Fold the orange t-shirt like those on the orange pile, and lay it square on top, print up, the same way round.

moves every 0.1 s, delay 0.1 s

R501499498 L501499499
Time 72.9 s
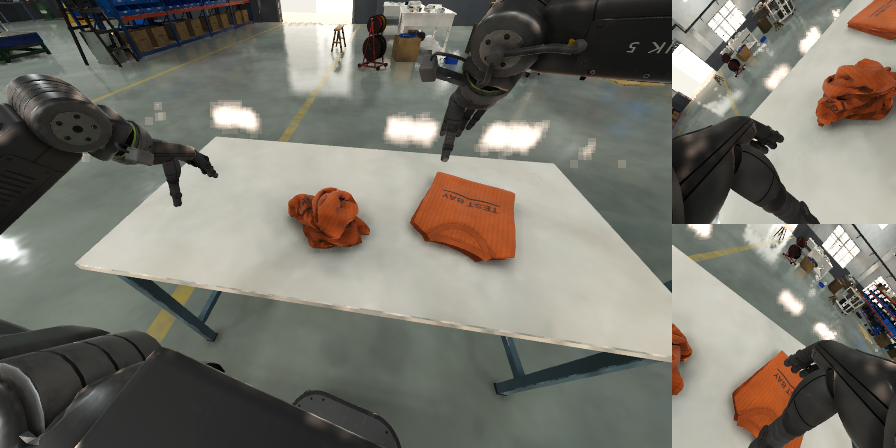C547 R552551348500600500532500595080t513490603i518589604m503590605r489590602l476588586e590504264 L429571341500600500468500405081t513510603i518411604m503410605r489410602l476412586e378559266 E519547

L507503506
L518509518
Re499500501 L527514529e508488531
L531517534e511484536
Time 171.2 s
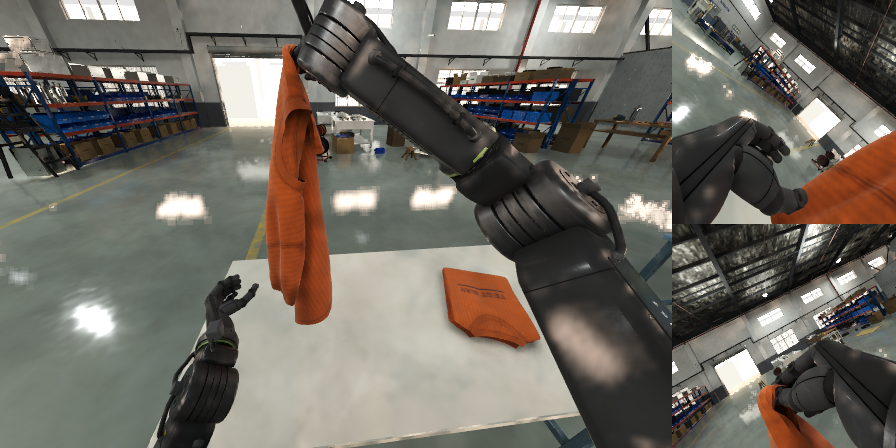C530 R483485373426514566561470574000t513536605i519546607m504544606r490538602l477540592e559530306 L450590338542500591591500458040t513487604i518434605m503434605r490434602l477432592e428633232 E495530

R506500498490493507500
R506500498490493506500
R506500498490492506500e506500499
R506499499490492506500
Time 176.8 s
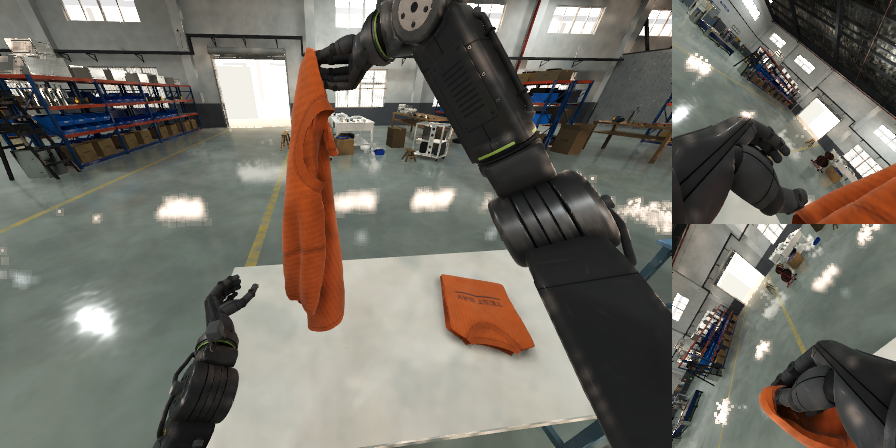C530 R491487372402508519520538590000t513537605i519546607m504544606r490538602l477540592e563532307 L450590338542500591591500458040t513487604i518434605m503434605r490434602l477432592e428633231 E495530

hold
hold
hold
hold
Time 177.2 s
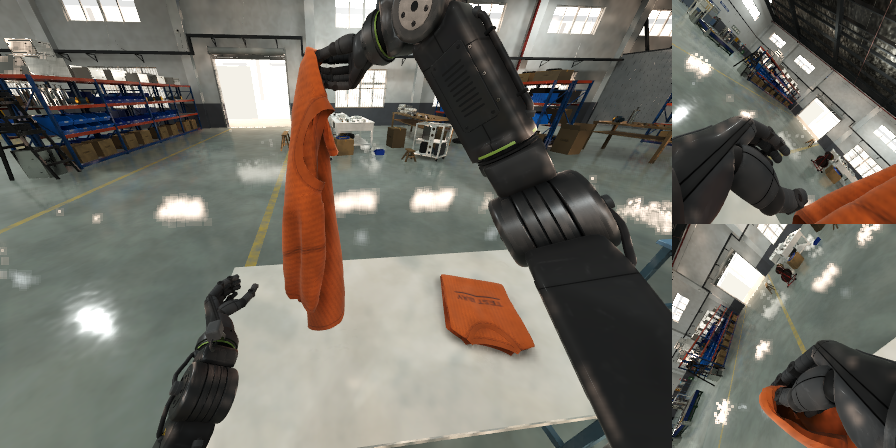C530 R491487372402508519520538590000t513537605i519546607m504544606r490538602l477540592e563532307 L450590338542500591591500458040t513487604i518434605m503434605r490434602l477432592e428633232 E495530

R494502497499503496500
R488506496498505492500
R482508495498507489500
R481508495498507489500e485484495
R481508495498507489500e485481493
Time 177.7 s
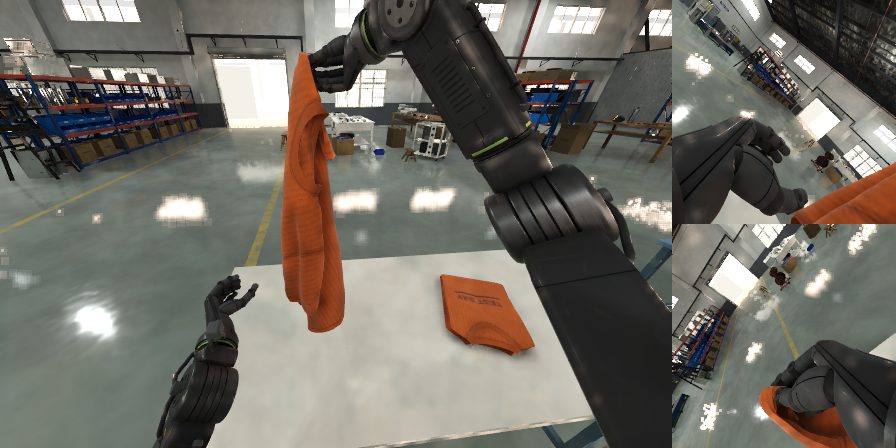C530 R487489372404516523527537589000t513537605i519546607m504544606r490538602l477540592e560530306 L450590338542500591591500458040t513487604i518434605m503434605r490434602l477432592e428633231 E495530

R482508495497507489500e485478491
R482508495497507488500e482477489
R482508495497507488500e479478489
R482508496497507488500e476479487
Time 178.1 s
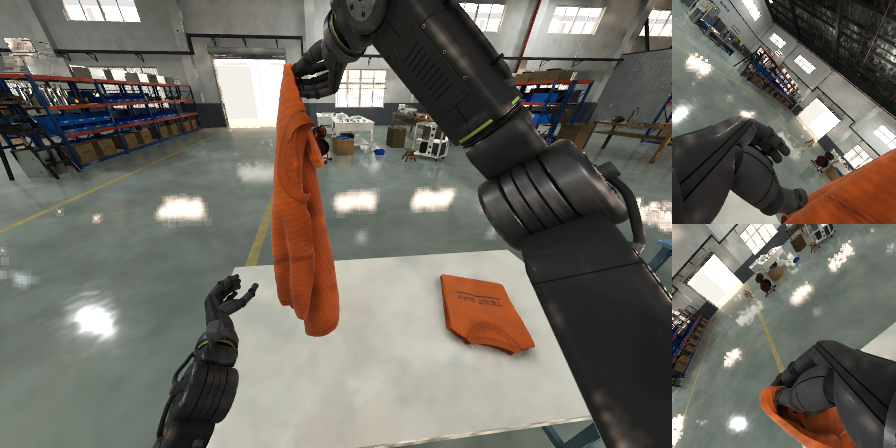C530 R481493371409529530540535585000t513537605i519546607m504544606r490538602l477540592e556523303 L450590338542500591591500458040t513487604i518434605m503434605r490434602l477432592e428633232 E495530

R482508495497507488500e474481487
R481508495497507488500e470482485
R482509495498507488500e468484485
R482509496498507489500e464487485
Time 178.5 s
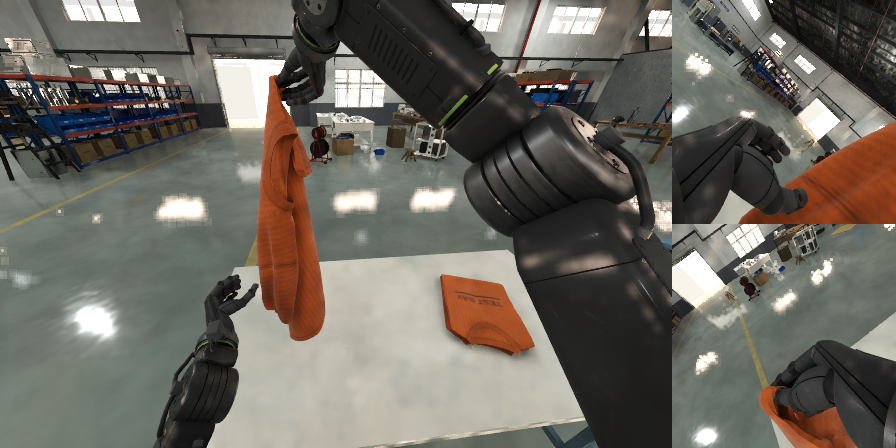C530 R474497370418544536551532580000t513537605i519546607m504544606r490538602l477540592e547516299 L450590338542500591591500458040t513487604i518434605m503434605r490434602l477432592e428633232 E495530

R483508496498507489500e462490484
R488505496e471494489
R495502497
R501499498500501499500
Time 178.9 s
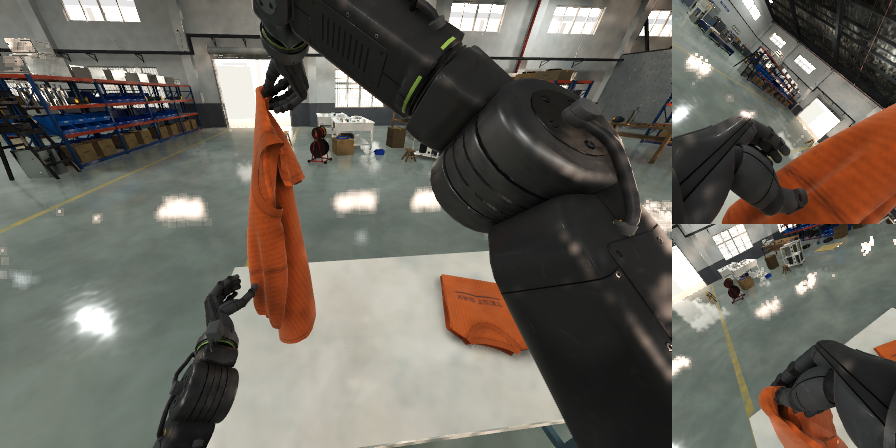C530 R468501370427555541561526575000t513537605i519546607m504544606r490538602l477540592e536512294 L450590338542500591591500458040t513487604i518434605m503434605r490434602l477432592e428633232 E495530

hold
hold
hold
hold
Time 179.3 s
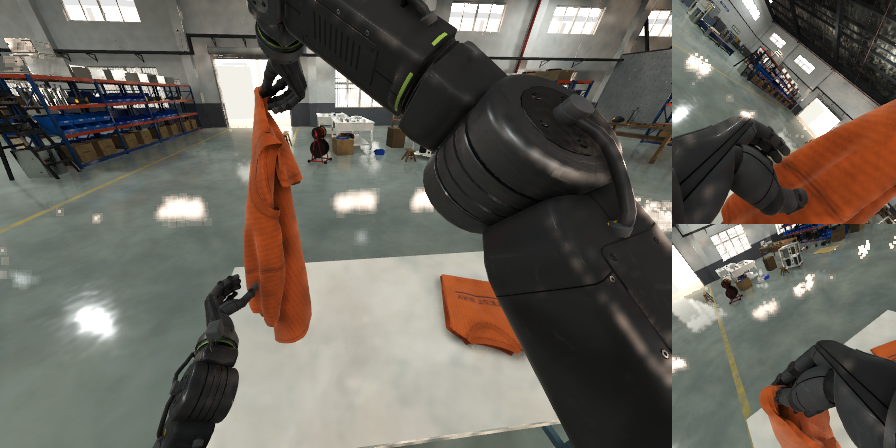C530 R468500370428555541562526574000t513537605i519546607m504544606r490538602l477540592e534512293 L450590338542500591591500458040t513487604i518434605m503434605r490434602l477432592e428633232 E495530

hold
hold
hold
R502500498
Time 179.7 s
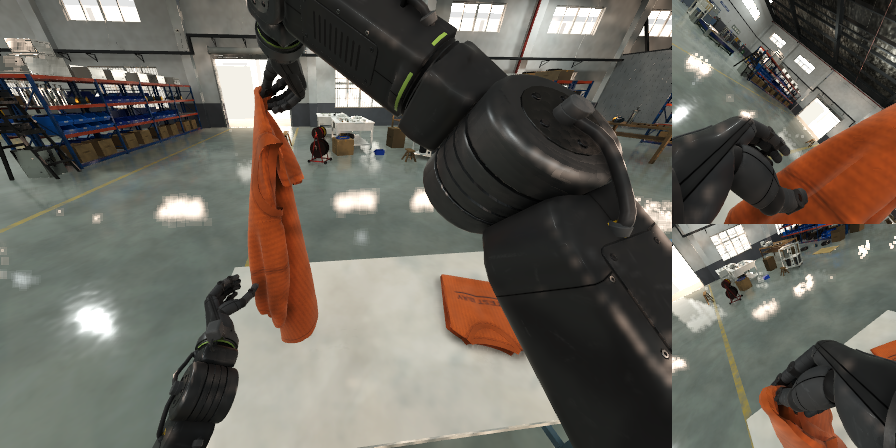C530 R468500370428555541562526574000t513537605i519546607m504544606r490538602l477540592e535512293 L450590338542500591591500458040t513487604i518434605m503434605r490434602l477432592e428633232 E495530

hold
hold
hold
hold
